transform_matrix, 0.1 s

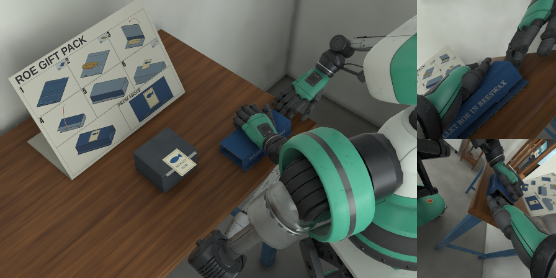R 486 -71 790, -1 16 -99, -27 95 16, 31, tips 55 104 74, 27 143 95, 4 156 99, -18 145 97, -40 123 85. L 472 99 810, 55 5 -83, -83 -4 -55, 0, tips 64 -97 79, 23 -80 105, 5 -84 111, -14 -78 106, -32 -68 91. Base. Camera -379 596 1953, 59 -25 -77, -40 -92 -1
right matrix: -0.963 -0.269 -0.013 0.486 -0.267 0.951 0.158 -0.071 -0.030 0.156 -0.987 0.790; gripper: 0.031; thumb: 0.055 0.104 0.074; index: 0.027 0.143 0.095; middle: 0.004 0.156 0.099; ring: -0.018 0.145 0.097; little: -0.040 0.123 0.085
left matrix: 0.059 -0.834 0.548 0.472 -0.998 -0.039 0.049 0.099 -0.019 -0.550 -0.835 0.810; gripper: 0.000; thumb: 0.064 -0.097 0.079; index: 0.023 -0.080 0.105; middle: 0.005 -0.084 0.111; ring: -0.014 -0.078 0.106; little: -0.032 -0.068 0.091
base: 0.000 0.000 0.000

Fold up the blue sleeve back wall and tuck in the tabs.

right matrix: -0.967 -0.254 -0.008 0.487 -0.254 0.965 0.068 -0.075 -0.010 0.067 -0.998 0.775; gripper: 0.017; index: 0.028 0.147 0.090; middle: -0.001 0.124 0.124; ring: -0.017 0.145 0.097
left matrix: 0.060 -0.830 0.555 0.474 -0.998 -0.041 0.046 0.099 -0.016 -0.556 -0.831 0.805; thumb: 0.064 -0.096 0.080; index: 0.023 -0.078 0.105
